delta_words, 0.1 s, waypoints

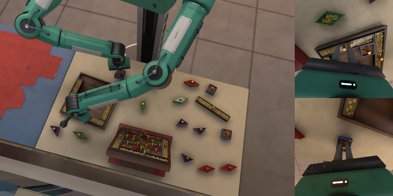R -93 1099 538, 0 100 -1, -99 0 -14, 11. L -260 1086 277, -1 100 1, -66 -1 76, 24. Base. Camera 1139, 5 94 33, 100 -5 0

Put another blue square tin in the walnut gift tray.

R up 4 tipaway 0 close 11 L right 2 up 11 tipaway 0 B500500500
